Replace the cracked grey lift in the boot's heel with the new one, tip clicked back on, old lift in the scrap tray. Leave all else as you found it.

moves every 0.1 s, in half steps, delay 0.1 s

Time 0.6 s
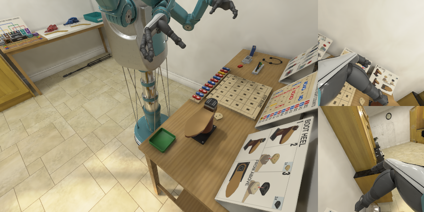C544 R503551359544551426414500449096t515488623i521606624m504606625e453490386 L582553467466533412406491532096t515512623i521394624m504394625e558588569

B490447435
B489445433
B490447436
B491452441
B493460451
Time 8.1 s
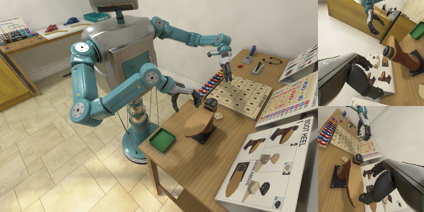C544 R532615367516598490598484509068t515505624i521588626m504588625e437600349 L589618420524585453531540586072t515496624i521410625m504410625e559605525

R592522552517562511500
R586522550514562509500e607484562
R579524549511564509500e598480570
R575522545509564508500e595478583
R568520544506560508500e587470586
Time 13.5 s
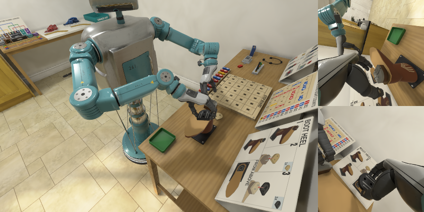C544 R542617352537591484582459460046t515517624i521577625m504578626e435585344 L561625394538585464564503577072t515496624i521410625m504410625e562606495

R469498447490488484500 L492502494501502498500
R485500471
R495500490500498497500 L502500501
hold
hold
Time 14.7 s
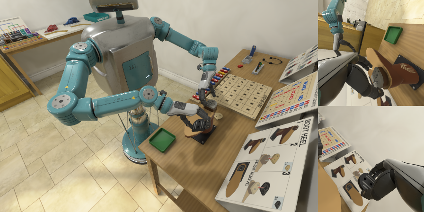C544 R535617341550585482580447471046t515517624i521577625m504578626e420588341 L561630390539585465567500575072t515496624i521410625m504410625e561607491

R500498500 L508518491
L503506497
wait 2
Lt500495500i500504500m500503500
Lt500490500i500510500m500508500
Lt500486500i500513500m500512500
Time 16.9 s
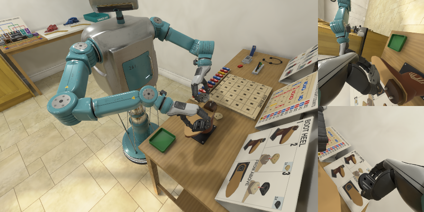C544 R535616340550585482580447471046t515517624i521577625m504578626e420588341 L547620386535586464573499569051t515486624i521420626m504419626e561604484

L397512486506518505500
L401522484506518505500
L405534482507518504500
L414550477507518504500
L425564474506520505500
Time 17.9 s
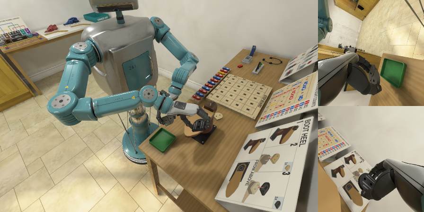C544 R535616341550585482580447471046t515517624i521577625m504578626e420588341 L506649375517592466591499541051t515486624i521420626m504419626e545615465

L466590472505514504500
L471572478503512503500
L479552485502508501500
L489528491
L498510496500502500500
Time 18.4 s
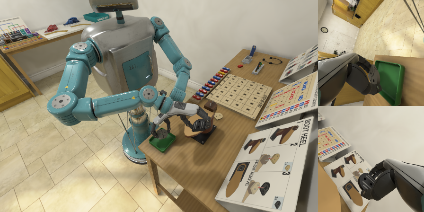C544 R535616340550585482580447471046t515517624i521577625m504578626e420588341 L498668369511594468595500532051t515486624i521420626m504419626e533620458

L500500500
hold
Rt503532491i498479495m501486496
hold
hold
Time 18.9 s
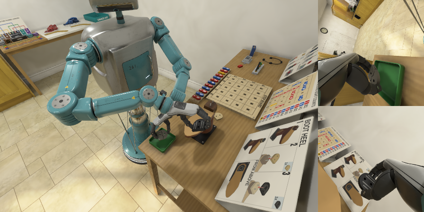C544 R535616341550585482580447471045t516517624i520577625m504577625e420588341 L498668368511594467595500531051t515486624i521420626m504419626e533620458

L502516501
L503532503
L503540503
L502542501
L500540500
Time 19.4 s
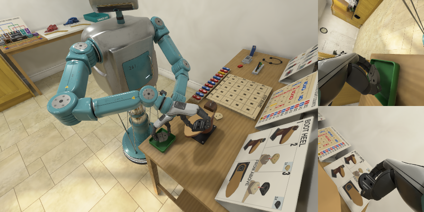C544 R535616341550585482580447471045t516517624i520577625m504577625e420588341 L499675369511594468595500531051t515486624i521420626m504419626e531622458

L500534500
L500520500
Rt501532491i501479496
hold
hold
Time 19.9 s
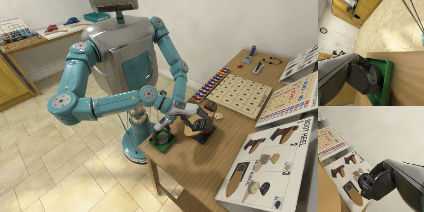C544 R535616341550585482580447471045t516517624i520577625m504577625e420588341 L498680369510594467595500531051t515486624i521421626m504420626e528624458

L500504500t500492499i500506499m500502499e506496500
Lt500499500i500500501m500500501e508492499
Lt500501500i500499500m500499500
Lt500501500i500498500m500498500
Lt500501500i500497500m500497500
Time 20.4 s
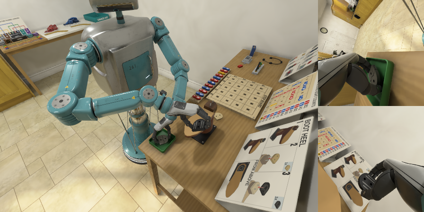C544 R535616341550585482580447471045t515516624i521577626m505577625e420588341 L498680369510594467595501531054t515488624i521420626m504419626e530623458

Lt500502500i500496500m500497500
Lt500507500i500491500m500493500
L500500500i501490500m500495500
L500476500t500504500i501490500e518486500
L502448501500498500500i501494499e531478503
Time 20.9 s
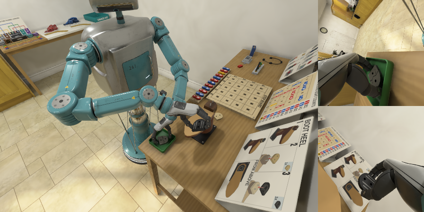C544 R535616341550585482580447471045t515516624i521577626m505577625e420588341 L498680369510594467595500531068t515495624i521411626m504412626e530623458

L512428510499494502500i500501500
L526426522496488505500i500503500m500500499
L550444543492474509500i500504500
L571464558490462512500i500502500e551524601
L581476569488458514500e541528616
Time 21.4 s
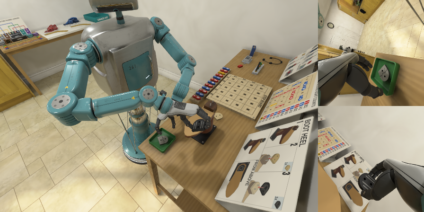C544 R535616340550585482580447471045t515516624i521577626m505577625e420588341 L506664375511593465590506544068t515495624i521411625m504412625e541619466

L581480571488458514500
L580484573488460514500
L580486573491460514500
L579490574492460512500
L577492576494462510500
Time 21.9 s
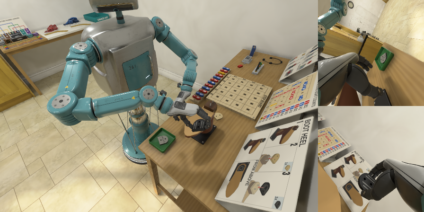C544 R535616340550585482580447471045t515516624i521577626m505577625e420588341 L528658394514591461565521573068t515495624i521412625m504412625e550624496

L577496576495462512500
L579500574495460512500
L581506569500460513500
L583512563502460513500
L591520551508456515500
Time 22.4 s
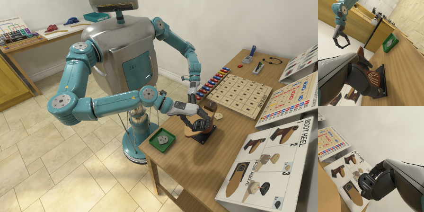C544 R535616341550585482580447471045t515516624i521577626m505577625e420588341 L549658413518592464532529590068t515495624i521412625m504412625e550621522

L594528535511454518500
L594534509517456520500
L593538487522458521500
L588538467523460522500
L580536455523462522500
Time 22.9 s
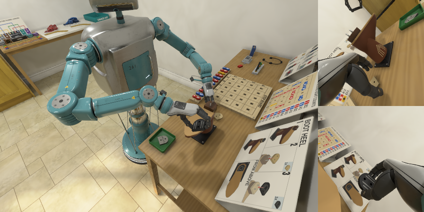C544 R535616341550585482580447471045t515516624i521577626m505577625e420588341 L574667418511598484490517598068t515495624i521412625m504412625e550621521

L564530452521468518500
L547524456518478513500
L526512472510488506500
hold
L500500500
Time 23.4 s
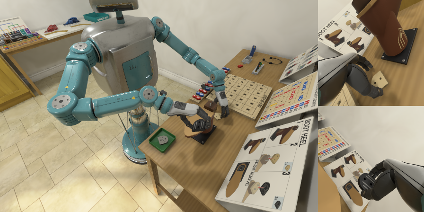C544 R535616340550585482580447471045t515516624i521577626m505577625e420588341 L587673409500600500467500595068t515495624i521412625m504412625e552622499

hold
hold
hold
L498520499
L497540500500502500500
L497544500
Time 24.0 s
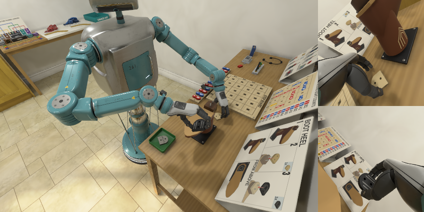C544 R535616341550585482580447471045t515516624i521577626m505577625e420588341 L586675409500600500468500595068t515495624i521412625m504412625e552622498

L500534500
Rt503532491 L500520500
hold
hold
Lt500498500i500503500m500503500
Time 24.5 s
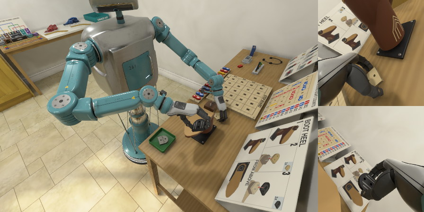C544 R535616341550585482580447471046t515516624i521577626m505577625e420588341 L586682409500600500468500595068t515495624i521412625m504412625e550624497

Lt500492500i500508500m500508500
Lt500488500i500512500m500512500
Lt500489500i500512500m500512500
Lt500489500i500510500m500510500
Lt500501500i500501500m500499500
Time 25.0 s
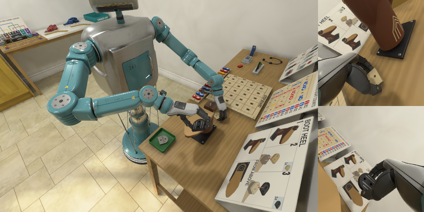C544 R535616341550585482580447471046t515516624i521577626m505577625e420588341 L586682409500600500468500595049t515487625i521423626m504423625e550624497

Lt501495499i500502499m500499499
Lt501489499i500505499m500501499
L500496500t501486498i500507499m500504499
L500474500
L500446497t500487498i500510499m500506499
L494420495494496498500
L488404495488492495500
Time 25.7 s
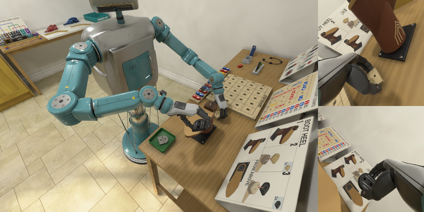C544 R535616341550585482580447471046t515516624i521577626m505577625e420588341 L586677409500600500468500595048t515485624i521423625m504422625e551623498

L484396494485488493500
L481394492484488494500
L481394492484490497500
L482394490486492498500
L482392490489494501500
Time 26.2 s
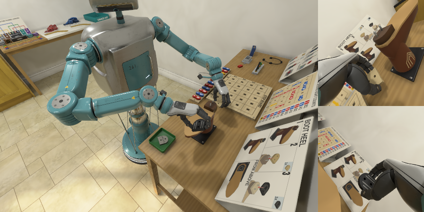C544 R535616340550585482580447471046t515516624i521577626m505577625e420588341 L582649407506599487460514591047t515486624i521424625m504423625e554620504

L480394486495492506500
L469406471504488511500
L455424451511480515500
L442460432518468513500
L437494423522460508500
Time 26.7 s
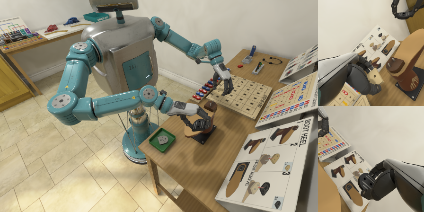C544 R535616341550585482580447471046t515516624i521577626m505577625e420588341 L574624400501599486449513585047t515486624i521424625m504423625e557613492

L442510430519460503500
L454514446513468498500
L475510471507482498500t502486499
hold
L500500500
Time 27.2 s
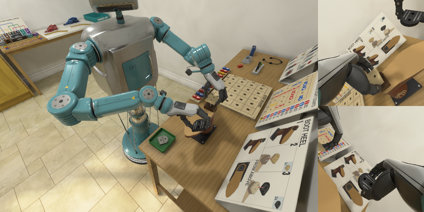C544 R535616340550585482580447471046t515516624i521577626m505577625e420588341 L561625386500600500426500567047t515486624i522424625m504423625e550609467

R500500500
L500502500
L500508500498500499500
L503516500
L503518500
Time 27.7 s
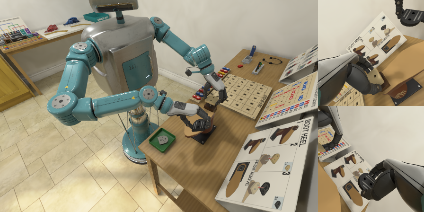C544 R535616340550585482580447471046t515516624i521577626m505577625e420588341 L561625385500600500426500567047t515486625i522424625m504423625e550610467

L502516501
L500516500
L500518500
L500518500e502504507
L500518500
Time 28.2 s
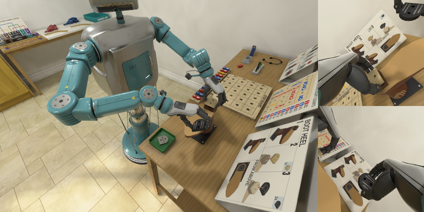C544 R535616340550585482580447471046t515516624i521577626m505577625e420588341 L562630386500600499426501567047t515486625i521424625m504423625e549612469

L500512500
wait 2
Lt500486498
Lt500489499i499507499m501503500
Lt500496500i500502500m500501500
L500504500t500501500i500499500m500499500
Lt500501500i500499500
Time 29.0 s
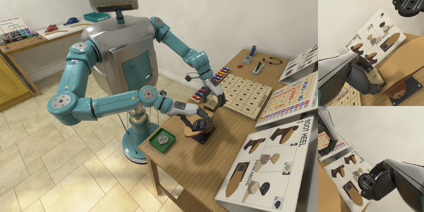C544 R535616340550585482580447471046t515516624i521577626m505577625e420588341 L562632386500600499426501567048t515486625i521423626m504423625e550612470

Lt500502500i500498500m500498500
Lt500502500i500498500m500497500
Lt500505500i500493500m500494500
Lt500507500i500491500m500492500
L500496500t500505500
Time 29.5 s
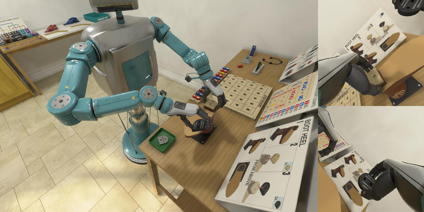C544 R535616340550585482580447471046t515516624i521577626m505577625e420588341 L562633386500600499426501567058t515490625i521418626m504418625e550613470

L500472500
R502500504 L503446503497502500500i500499500
R512502520503504505500 L516438519487510497500
R526506540508510512500 L532448540478520492500
R542508565510514519500e579488515 L549470560470528485500t500499500
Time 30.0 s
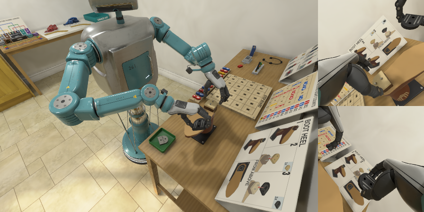C544 R536617343547586483580450468045t515516624i521577626m505577625e422588341 L564622388502600493429506570067t515494625i521412626m504413625e552610471

R551510580513518524500e601484526 L560490569466530479500
R553512586515520526500e612486538 L562502579469528474500
R553514586515520526500e613488549 L561504583474526472500
R551512585515520526500e610486559 L558500586478524473500
R551512585515520526500e605486571 L554496588479520475500
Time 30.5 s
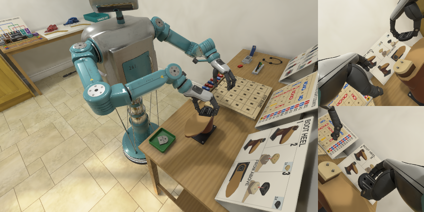C544 R550621367522597490581476447045t515516624i521577626m505577625e453584352 L582620409519591463457541580066t515494625i521412626m504413625e557615513

R554510585515518526500e600486582 L545492577483514480500
R552512581513518524500e591486590 L535490561488510487500
R542510565512516520500e569480579 L520492532494506492500
R531508547508512515500e549474563 L508498509
R516504524
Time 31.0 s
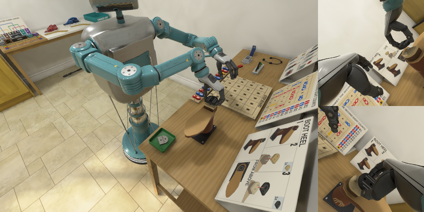C544 R561624385502600499575498434045t515516624i521577626m505577625e472581370 L589618421526584453469554578066t515494625i521412626m504413625e555608532

hold
hold
R498512499501498498500
R498522499
R498524499 L500500500
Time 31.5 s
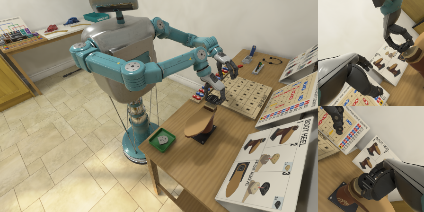C544 R562626387500600500575500434045t515516624i521577626m505577625e475579374 L589618421525584453469553579066t515494625i521412626m504413625e555608532

R500518497501500498500
R501516498
R500516500
hold
hold
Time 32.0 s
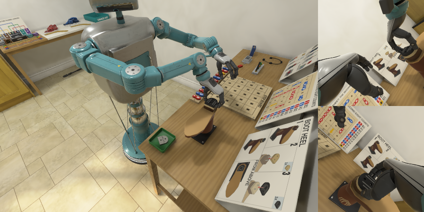C544 R562630387501600501575500434045t515516624i521577626m505577625e475582374 L589618421525584453469553579066t515494625i521412626m504413625e555608532

R500508500
R500514500
R500518500
R500522500
hold
hold
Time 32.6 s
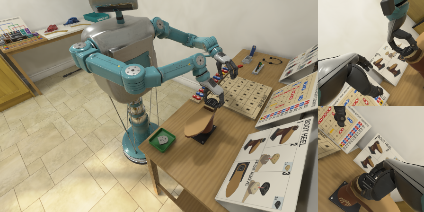C544 R562631387502600501575499434045t515516624i521577626m505577625e475583374 L589617421526584453469553579066t515494625i521412626m504413625e555608532

R500510500
R497502500
R499502502
hold
hold
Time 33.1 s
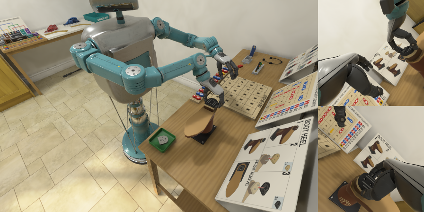C544 R562631387501600501575500434045t516516624i521577626m505577625e475583374 L589618421525584453469553579066t515494625i521412626m504413625e555608532

R499498502
R499494502
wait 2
Rt501525495i499484497m500490498
R500498500t500508499i500494499m500497499
Rt500499500i500501500m500501500
Rt500499500
Rt500499500i500502500m500502500
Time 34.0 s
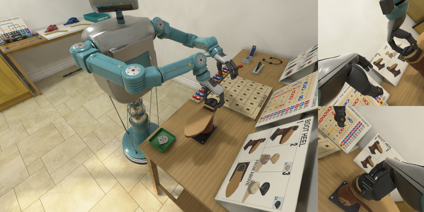C544 R562630387501600501575500434048t515515624i521578626m504578625e475583374 L589618421525584453469553579066t515494625i521412626m504413625e555608532

Rt500498500i500502500m500502500
Rt500494500i500505500m500505500
R498494499t500490500i500510500m500510500
R498474499
R497450497m500505500e498468493
R482444487495498493500t500498500i500501500
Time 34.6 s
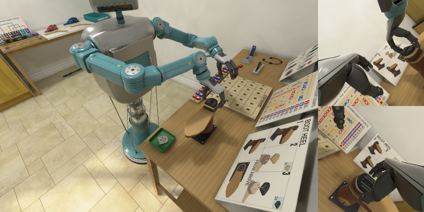C544 R562628386501600501575500434067t515506624i521588626m504588626e475582374 L589618421525584453469553579066t515494625i521412626m504413625e555608532

R465448473490494487500
R448462456487492478500
R437472447484490473500t500501500
R432480445484490473500
R432480445482490475500e406502431
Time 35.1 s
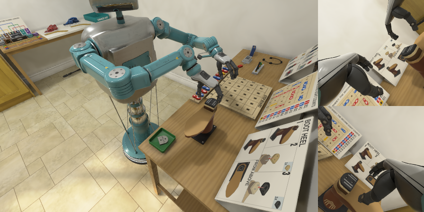C544 R552616378517598492577482439070t515504624i521589626m504589626e462577359 L589618421525584453469553579066t515494625i521412626m504413625e555608532

R433480443481490473500e400504439
R434478444482490472500e399506449
R444484452485492477500
R457488464490494484500
R479494482494496492500
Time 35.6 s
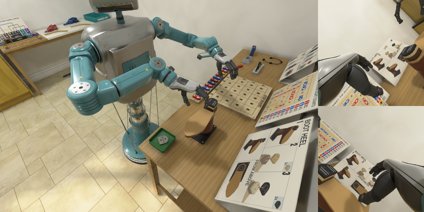C544 R536610363541589479574454451070t515504624i521589626m504589626e437579344 L589618421525584453469553579066t515494625i521412626m504413625e555608532

R494498495
R500502500500500500500
hold
hold
hold
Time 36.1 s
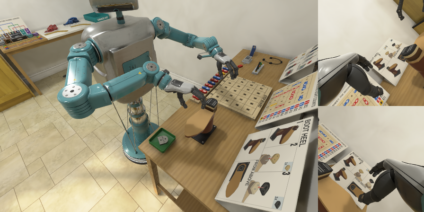C544 R533609361545586477573450454070t515504624i521589626m504589626e432580342 L589618421525584453469553579066t515494625i521412626m504413625e555608532

hold
hold
hold
hold
hold
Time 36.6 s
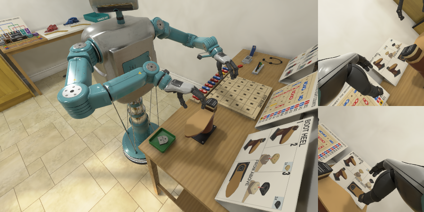C544 R533609361545586477573450453070t515504624i521589626m504589626e432580342 L589618421525584453469553579066t515494625i521412626m504413625e555608532

hold
hold
hold
hold
hold
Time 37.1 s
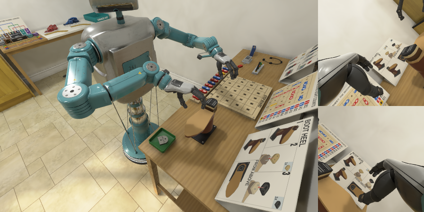C544 R533609361545586477573450453070t515504624i521589626m504589626e432580342 L589618421525584453469553579066t515494625i521412626m504413625e555608532

done
